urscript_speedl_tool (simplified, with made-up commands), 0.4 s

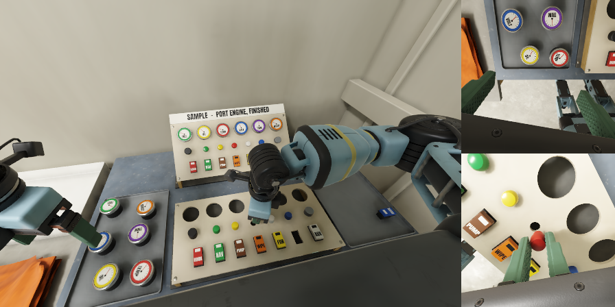R 76 467 235, 0 100 0, 23 0 97, 20. L -294 311 115, 1 100 -1, 100 -1 -4, 110. Base. Head -11 44. Camera 1431, 0 69 72, 100 0 0

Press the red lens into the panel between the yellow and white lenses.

right: speedl(in_tool([0.016, -0.008, 0.025, 0.00, 0.00, 0.00]), a=5)
right: rq_move(237)
left: speedl(in_tool([0.000, 0.000, 0.000, 0.00, 0.00, 0.00]), a=5)
left: rq_move(0)
set_base([0.000, 0.000, 0.000])
set_head([0.00, 0.00])
